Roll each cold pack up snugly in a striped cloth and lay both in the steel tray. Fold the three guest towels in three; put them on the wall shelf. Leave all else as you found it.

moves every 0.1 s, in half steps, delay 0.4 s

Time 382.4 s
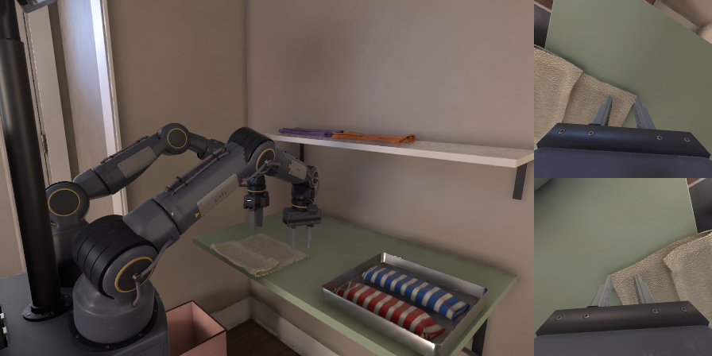C513 R524614503497600500404497471039e488527439 L488614548499600497543503590039e425528512

R507510505500524500500 L506510507500476500500
R504510501500516500500 L503510503500482500500
R502506501500510500500 L500506500500490500500
R500500500 L499500497501496498500
R498498499500502500500 L498498499
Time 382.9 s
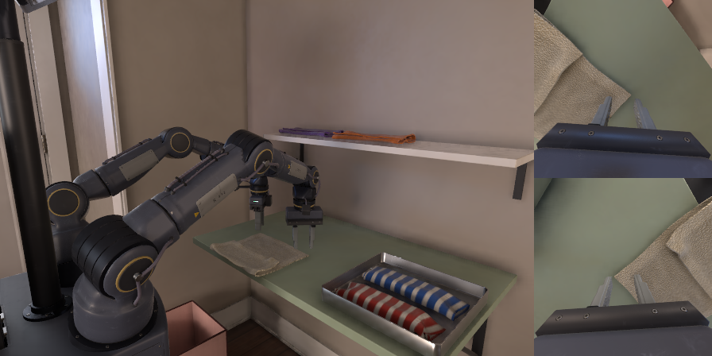C513 R527615504500600500400500498039e487529442 L491615550500600500517500599039e427531511

hold
hold
R499502497 L498500499
R499504497 L496504499497500501500
R499510497501500503500 L496510499
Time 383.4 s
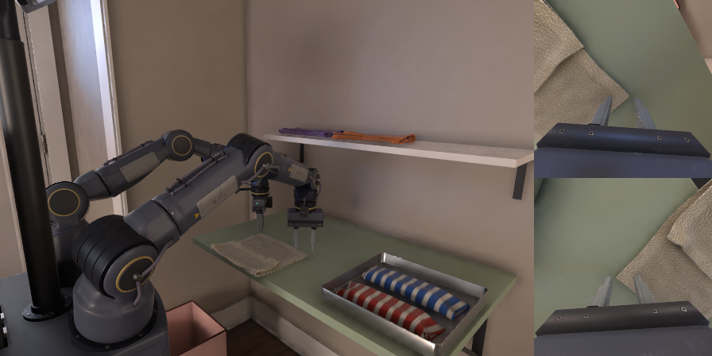C513 R527616505500600500400500507039e487531443 L492616551500600500508500600039e428532511

R500516500500500504500 L497514497496500500500
R500518500500500506500 L495518496494500500500
R498516499500500506500 L494518498493500502500
R498510499 L494512498
R499506497501500503500 L496506499
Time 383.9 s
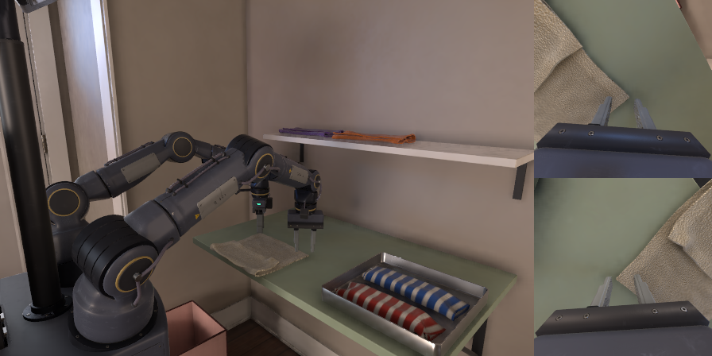C513 R527618505499600501400499507039e487531443 L491618551500600499508501600039e428534512

R499502497
hold
hold
hold
R498500499 L499500497
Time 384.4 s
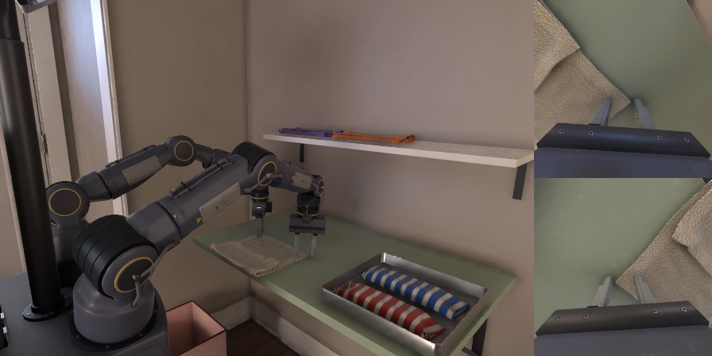C513 R528621505495600501400495507039e489536443 L491621551499600495508505600039e428537513

R498502499 L499502497
R498504499 L499504497
R499504497 L498504499
R499504497 L498504499
R498506499
R496504499500500500495 L497504497500500500495
R494504498 L498504495
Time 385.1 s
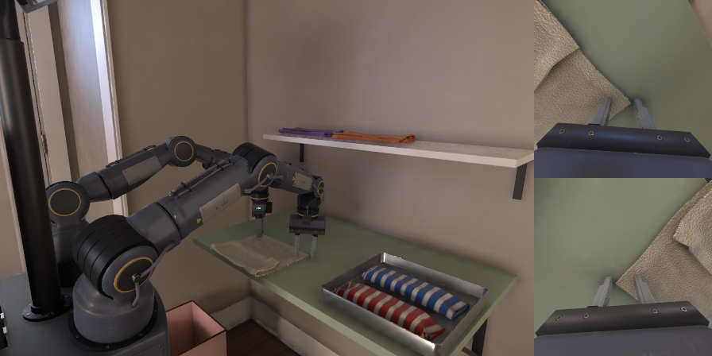C513 R528622505495600501400495507039e489536444 L491622551499600495508505600039e429537513

R492504499500500500490 L498504493500500500490
R492504499 L497504492
R490504498498500499484 L497504492500498500492
R493504497 L497504490
R493506497501500498493 L498504493500500500495
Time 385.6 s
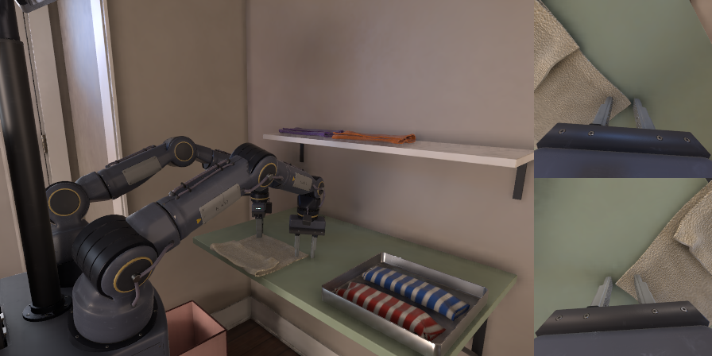C513 R527622505495600501400494507039e489536443 L491622550499600495508505600034e429537514

R492504499 L497502490
R494504498500500500494 L497504492502500501494
R493504497 L497504490
R493504497498500499497 L498504493500500500497
R490504498 L497502492
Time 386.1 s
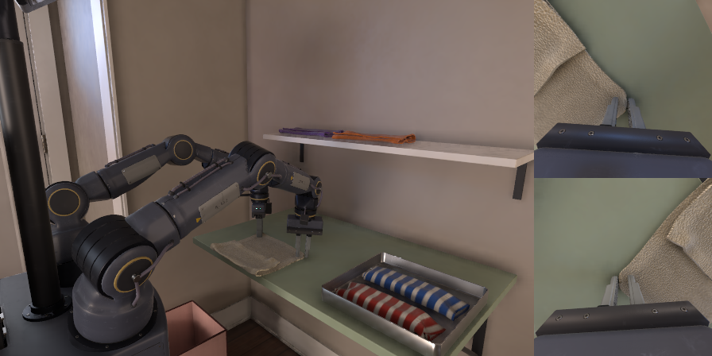C513 R525622506495600501400495507016e489535443 L491622549500600494507506600016e428536513

R490506498498500499495 L497504492
R490504498500500500500 L497504490500500500495
R493504497 L497502492
hold
R494504498 L497504497
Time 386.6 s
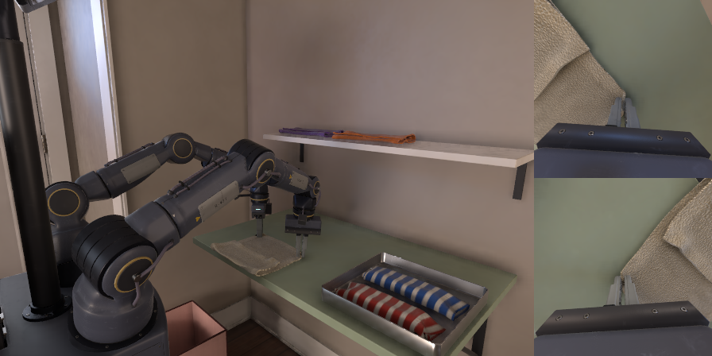C513 R524622506495600501400495507005e488534444 L491622547500600494507506600006e428535512

L497504497
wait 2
R496500499 L497500497
R496494499498500499500 L495494496502500501500
R495484496499500497500 L492484493504500501500
R496472494500500496500 L490472492
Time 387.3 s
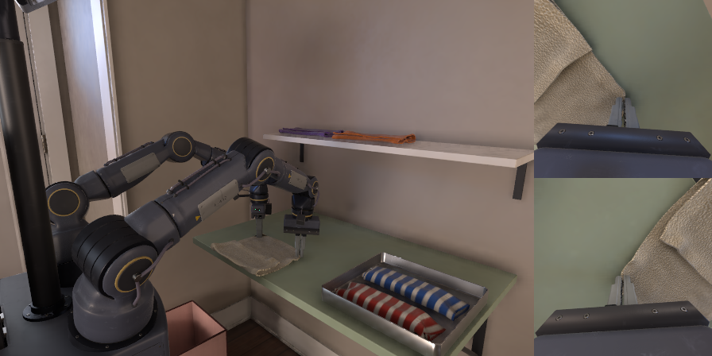C513 R523622506495600501400495507003e488533443 L491622546500600495507505600004e428534512

R495462492500500494500 L488462491506500500500
R491460490500500494500 L485460490506500500500
R489460489500500494500 L483460487507500498500
R487464489502500494500 L482462485508500497500
R484466485505500491500 L480466484508500495500
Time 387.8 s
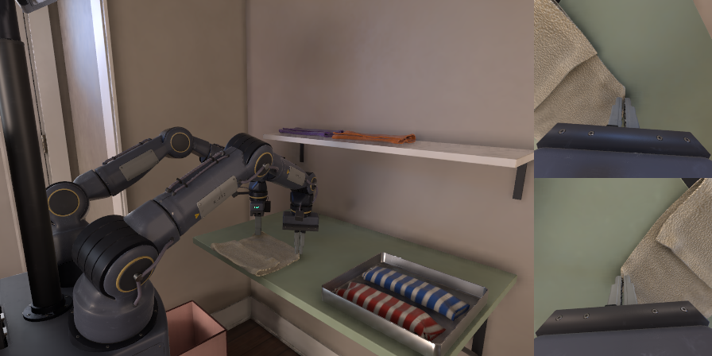C513 R523618505497600500400497507003e487531443 L489618545499600496507504600004e427530511

R479466483506500489500 L479466483508500490500
R475468480508500490500 L477468481508500490500
R474472477508500490500 L478472479508500490500
R475478476508500490500 L476478478510500491500
R472482477508500490500 L472482477510500491500
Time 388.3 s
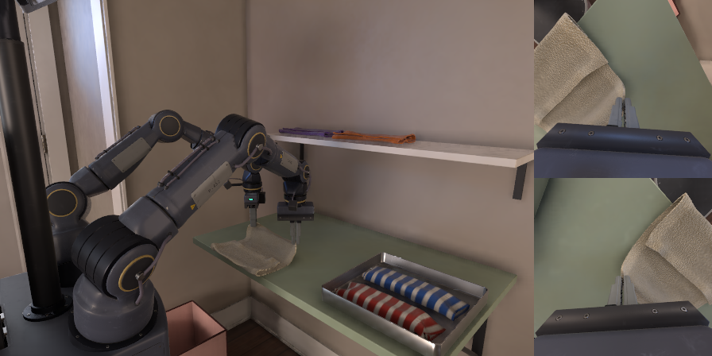C513 R520609502503600503400503508003e483520438 L485609542502600503508497600004e422518506

R471484476508500490500 L471484476508500490500
R469486473508500490500 L469486473509500488500
R469490473509500488500 L469490473511500489500
R469492473511500489500 L469492473510500491500
R469498473511500489500 L469498473510500491500
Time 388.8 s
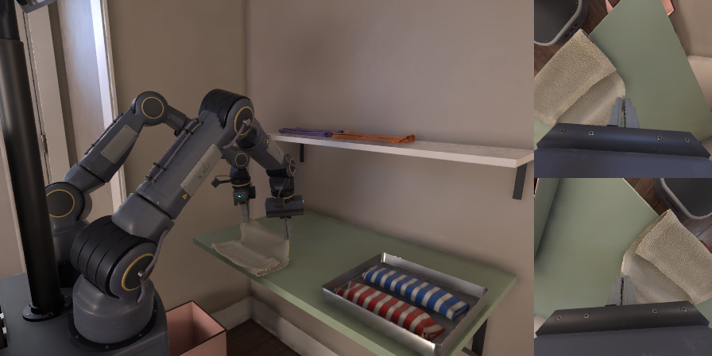C513 R513603497512599510401511508003e477507430 L479603536512599511507488599004e413505501

R469504473509500488500 L469504473511500489500
R471510474509500488500 L471510474511500489500
R471512474509500488500 L471512476509500488500
R472516477509500488500 L472516477509500488500
R474518477509500488500 L474518477511500489500
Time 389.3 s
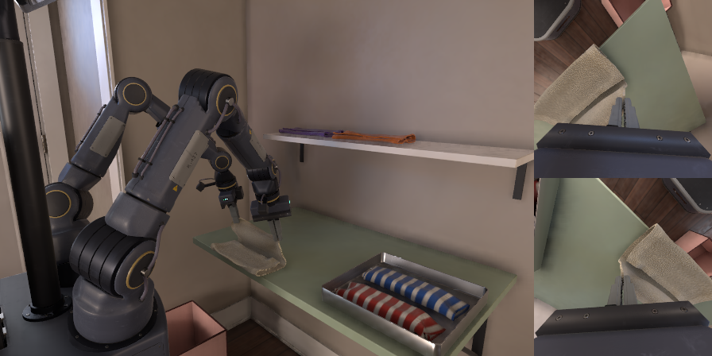C513 R505601490522596519403520509003e469497423 L471601530521596519505479598004e404496494

R478522479508500490500 L475520480510500491500
R477524481507500492500 L477524481507500492500
R479528483507500494500 L479528481507500494500
R480530484505500493500 L480530484507500494500
R484532485505500493500 L482530485507500494500
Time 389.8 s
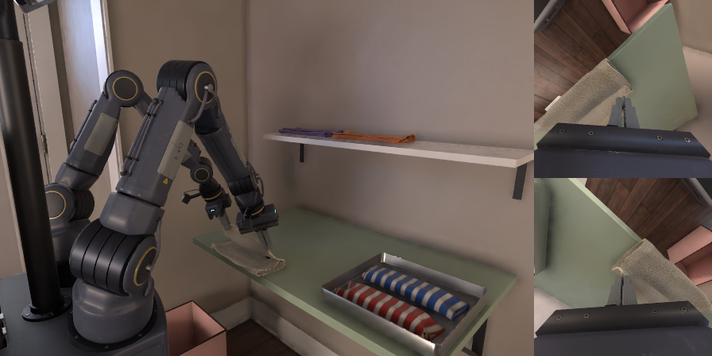C513 R498606484531591526405529511003e459492422 L464606524531591527503471596004e401491486

R486528486505500493500 L487528489504500495500
R491520490504500495500 L492520493503500497500
R495512496 L493514495503500497500
R499504497
hold
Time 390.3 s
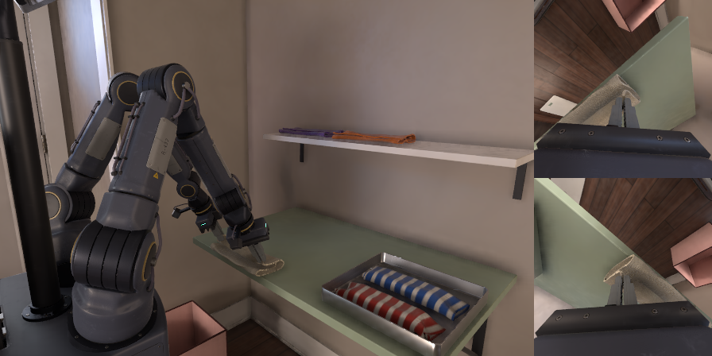C513 R494614480536588531407534513003e446494432 L459613520536588532501466594004e408493477

hold
hold
hold
hold
L501500498
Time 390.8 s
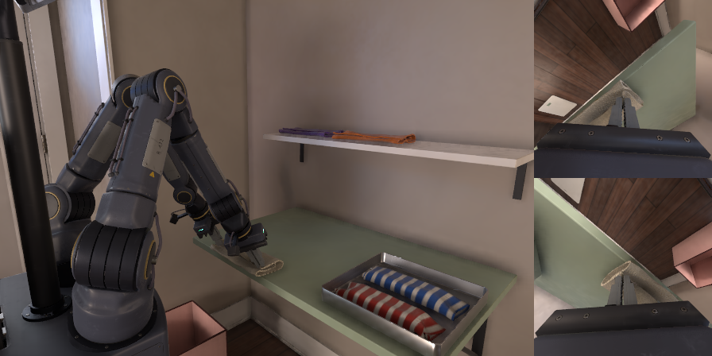C513 R493616479537587532407535513003e441496437 L458616519537587533501464593004e412495474

hold
hold
hold
hold
R498500499501500498521 L498498499500500500520
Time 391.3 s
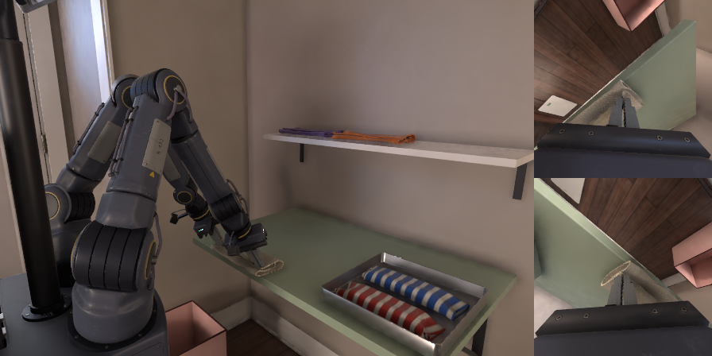C513 R493616479537587532407535513003e441496437 L459616519537587533501464593004e412495474

hold
R498498499500500500500
hold
hold
hold
hold
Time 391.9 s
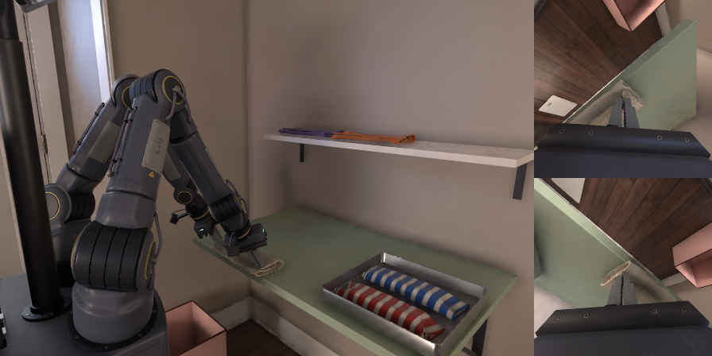C513 R493616479538587532407536513003e440497438 L459616519537587533501465594008e412495474

hold
hold
R496500494 L497500497
R493502491499500502500 L491500495497500501500
R487502484497500503500 L483502489497500503500
R482502478496500505503 L477502487496500505503
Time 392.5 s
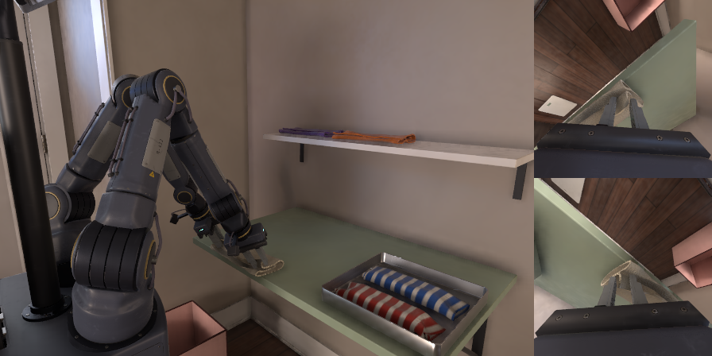C513 R493616479538587532407535513024e440496437 L459616519537587533501465593024e412495474

R478502474495500507503 L472502483495500507500
R478504474493500506500 L470502482493500508500
R479502477491498507500 L475502482493502508500
R482500480491494507503 L479500483494504511503
R483498483489488507500 L481496482495512513500
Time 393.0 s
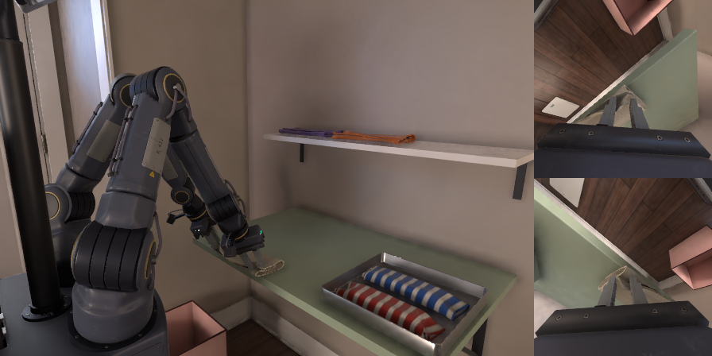C513 R490616476535589530406533513024e441495436 L455616517535589531501467594024e411494474

R480496484487480506503 L483494483497520514503
R482490487485476505500 L484492485496524516500
R485488488485476505503 L487490484498524516503
R486488491483476504500 L490486488498524516500
R488486493485476505504 L492486488496526516504
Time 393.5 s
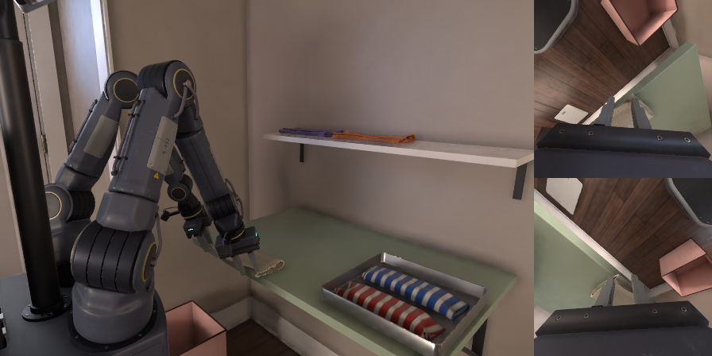C513 R485617471528593524404528504032e447492429 L449617512528593524510472596033e405492479

R491486496488476504500 L497486492497526514500
R494486500489474502504 L498486493500526511504
R495484502490472503500 L500484494501526509500
R495484502490472503504 L500484494499526508503
R493486502491476501500 L502484494499524508500
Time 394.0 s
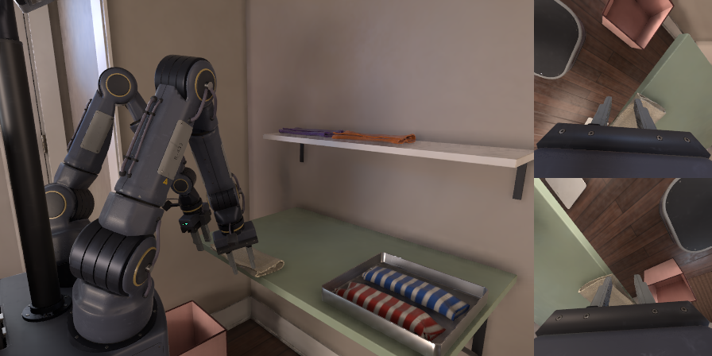C513 R482614469519597517405523479039e459491419 L447614509519597516535478591040e397490487

R493486502494480500500 L502486494500522506500
R496488500496486500500 L500490496500516504500
R497492501497490501500 L500494496501508503500
L501496498499504502500
hold
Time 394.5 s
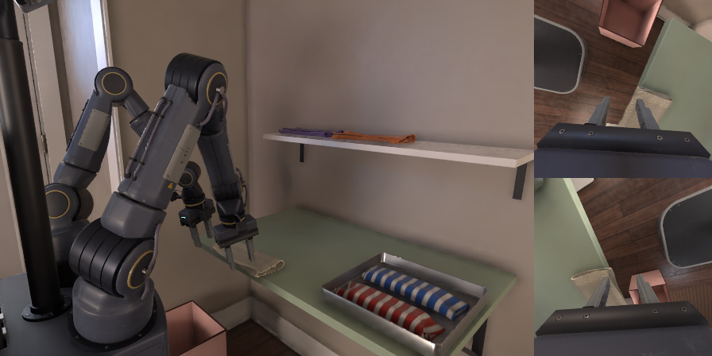C513 R480610469514598512412518455047e465491414 L447610508514598512557482580047e393490492

L498498499500500500500
hold
hold
L498500499
Le495504513
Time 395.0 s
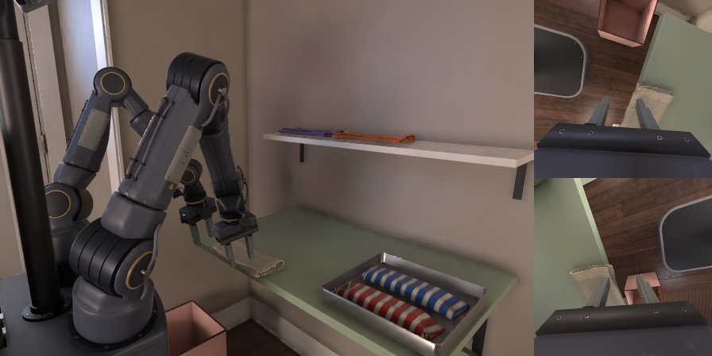C513 R480609470513598511415517450047e467491412 L447609508513599511562483577047e392490494

Le487510529
Le483512540
Le482514542
Le484516543
R499500497 Le484518543
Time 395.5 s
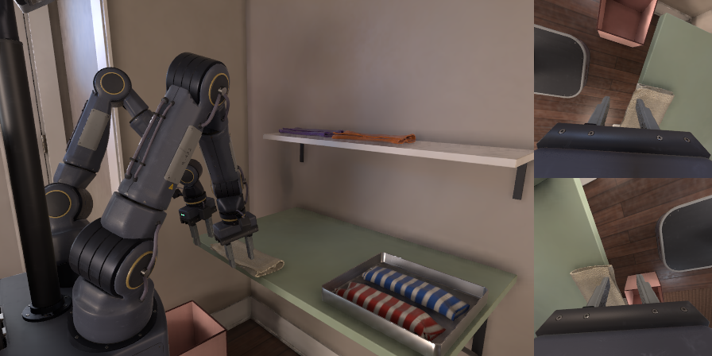C513 R480609470513598511415517450047e467492412 L447609508513599511562483577047e391490494

Le484520543
Le484522543
Le483526545
Le485528546
Le486528544
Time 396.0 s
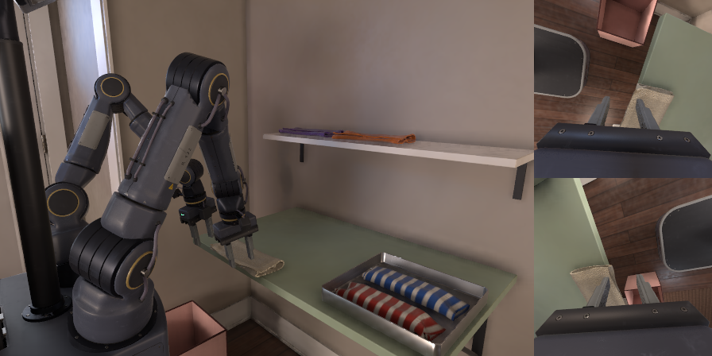C513 R480609469513598511415517450047e466492412 L447609508513599511562483577047e387494505

hold
hold
Le498504506
hold
hold
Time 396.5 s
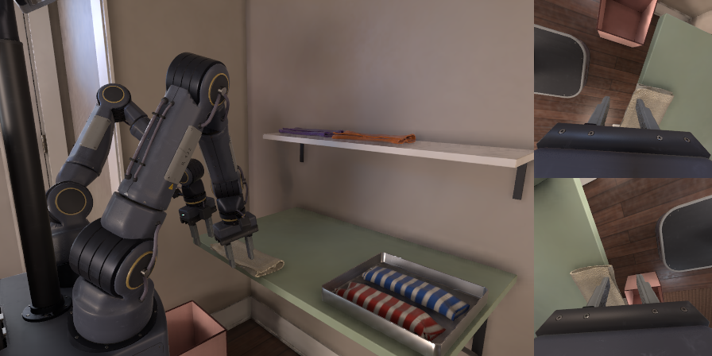C513 R480609470513598511415517450047e466492412 L447609508513599511562483577047e382500516

hold
Re519506494
Re535514486
Re543518482
Re543520482
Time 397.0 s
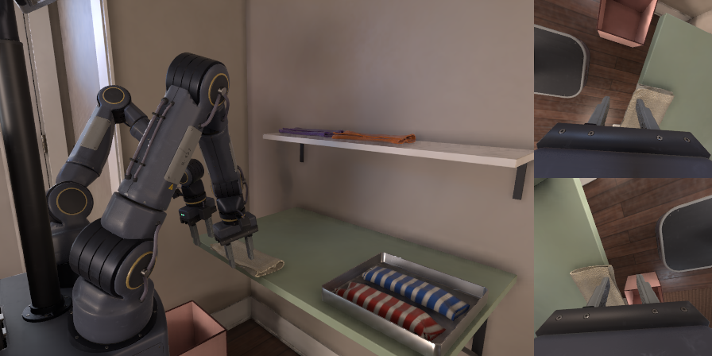C513 R480609469513598511415517450047e466492412 L447609508513599511562483577047e382501518

Re543522482
Re543526482
Re543528482
Re545530483
Re547534483
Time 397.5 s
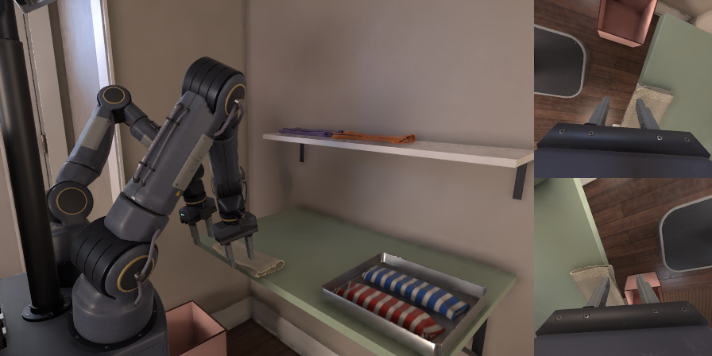C513 R480609469513598511415517450047e474495409 L447609508513599511562483577047e382501518

Re542532486
hold
hold
hold
R498500499501500498500 L499500497503500499500
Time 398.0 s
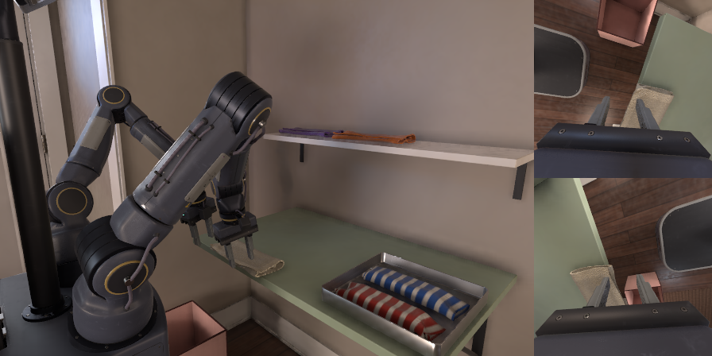C513 R480609469513598511415517450047e486502404 L447609508513599511562483577047e382501518

R498500499504500495500 L501500498504502495503
R497502501506498489500 L501500498507502492500
R497502503508496486503 L501502498512502490500
R498504506511496483500 L504504495516504487500
R498504506513496482500e489494513 L504506495516506485500
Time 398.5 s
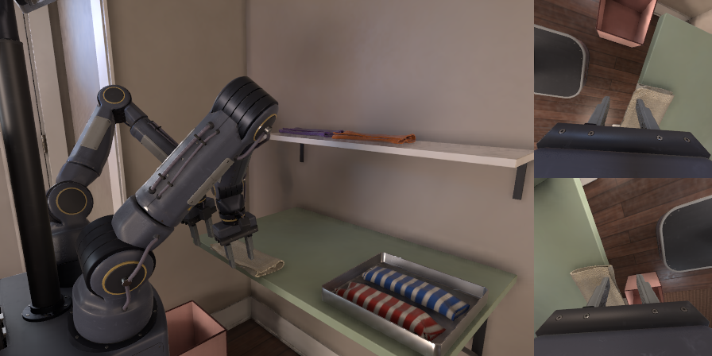C513 R480609470514598512415518450047e488504403 L447609508514598512562482576047e382501517

R496506505513494482500 L504506495516506485500
R496506505513494482500 L505506498519504484500
R498506506512494481500 L505506498519504484500
R498506506512496479500 L505508498519506484503
R498508506514496480500 L505508498516506485500
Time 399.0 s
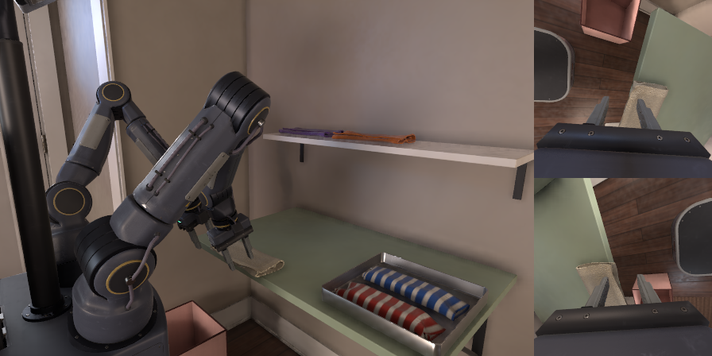C513 R480610471527594521421534450050e485501405 L448610507525594523562466571050e383498514

R498508506514494480503 L505508498516504485500
R500508504514494480500 L505508498517504483500
R500508504514496480500 L505508498519506484500
R500508504513496482500 L504506500519506484500
R500508504512496481500 L504506500517504483500
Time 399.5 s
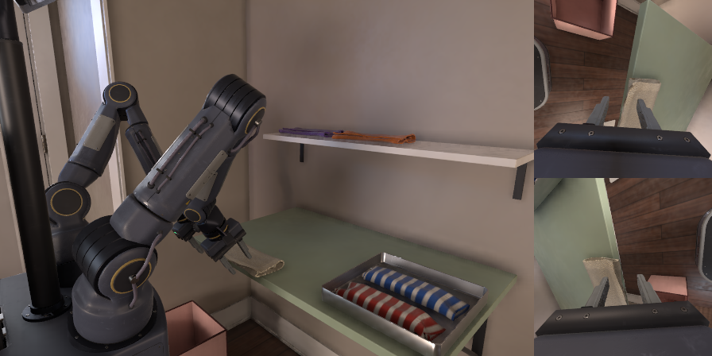C513 R479613473542585533431553451050e483502412 L450613507539585536559447561053e389499512

R500508504512494479500 L504508500517504483500
R500508504512494479500 L504510501516504485503
R501508503511496483500 L504510501516504487500
R503510503509498486500 L504510501513504488500
R506514507507498492500 L509512505509502493500
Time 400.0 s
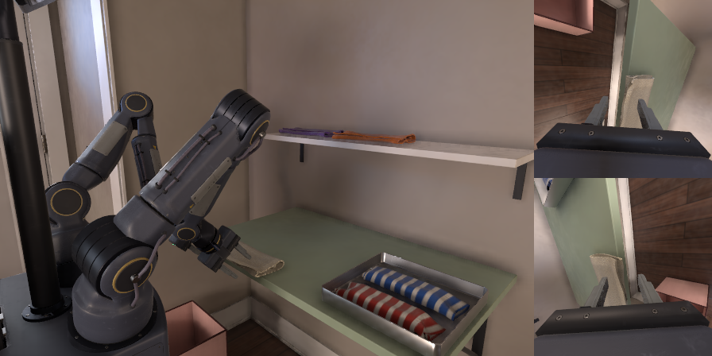C513 R480615474554572544444570456053e485508421 L451615507552571546552430549053e398506516

R513516511 L513516511
R518518513501500498500 L518518515503500499500
R521518517501500498500 L519518518501500498500
R521520517501500498500 L521518519501500498500
R519516518503500499500 L520516516501500498500
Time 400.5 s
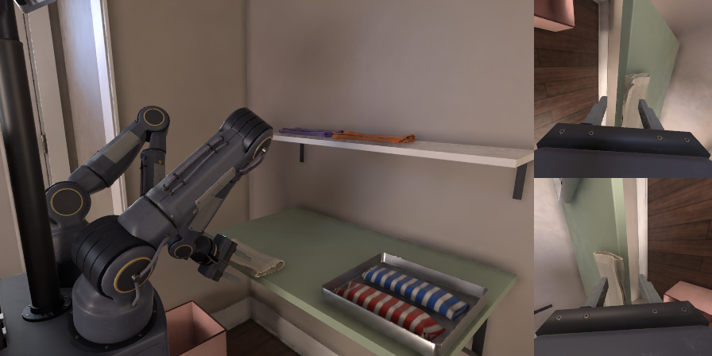C513 R481618476560561552454579460053e487517431 L453618508560561552546420540056e409517519

R515516512503500499500 L515516512
R509514505 L508514507503500499500
R504510501501500498500 L501512503
R498508499 L500508500
R495504496 L497502497
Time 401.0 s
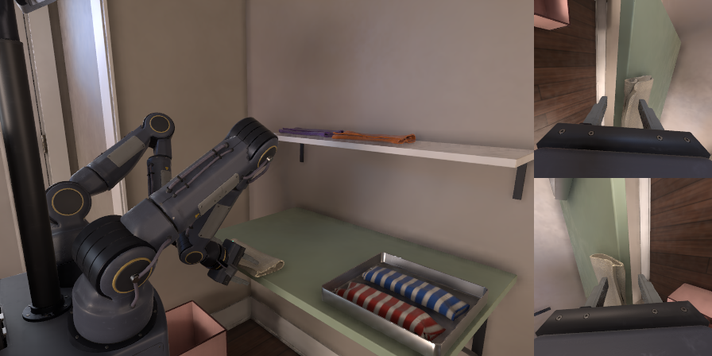C513 R486623480561559553455581461053e489522433 L459623513561559553545419539056e411522521

R493502495 L494500493
R490500492 L490500492
R490500492 L490500492
R492500493 L492500493
R494500493 L494500493
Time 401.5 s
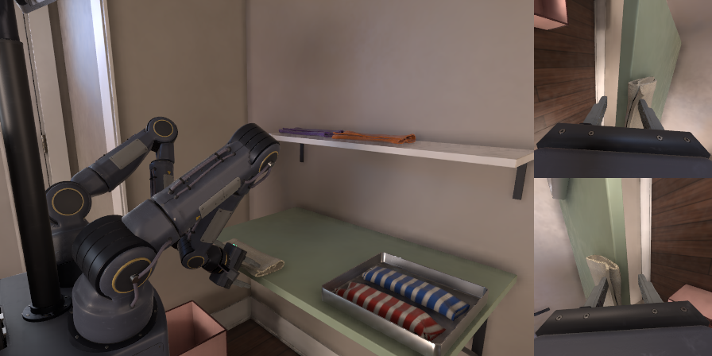C513 R487626481562558553456581462054e490525435 L459625513561558553544419538056e413525522

hold
hold
hold
R500496500499500502496 L500496500498500499496
R501494503 L503492499
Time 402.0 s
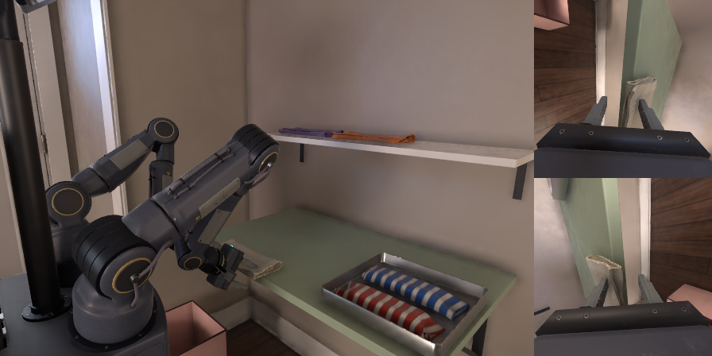C513 R485626479562558553456581462054e490526436 L458626512561558553544419538056e414526522

R503492503 L504490501
R503492503500500500496 L504492501
R501492503500500500496 L504492501500500500496
R501492503 L502492501500500500496
R501492503500500500496 L502492501
R502492501 L500492500500502500496
